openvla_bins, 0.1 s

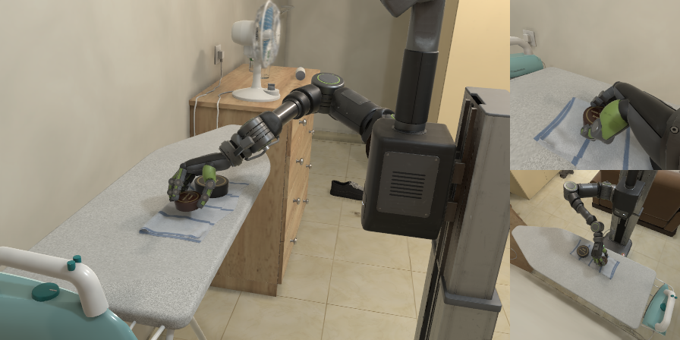R -152 63 1143, -27 95 -18, -96 -24 14, 47, tips 16 17 113, 24 74 114, 6 86 115, -11 84 111, -28 76 99. Camera 1418, 4 -93 -37

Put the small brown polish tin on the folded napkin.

128 133 131 129 128 128 88 128 128 128 128 128 128 128 128 128 129 128 128 128 128 128
